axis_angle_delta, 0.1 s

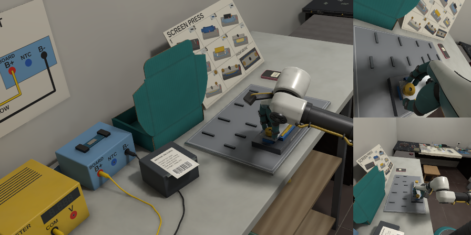R 467 -345 70, 0 0 -100, 61 -79 0, 36, tips 14 22 125, 24 72 126, 6 72 126, -10 40 62, -22 40 56. Base. Camera 167 634 771, 45 -72 -53, -88 -46 -12

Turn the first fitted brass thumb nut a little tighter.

position: 0.0 0.0 0.5; gripper: 3.5; thumb: 0.0 0.0 0.0; index: 0.0 0.0 0.0; middle: 0.0 0.0 0.0; ring: 0.0 0.0 0.2; little: 0.0 0.0 0.2
base: 0.0 0.0 0.0
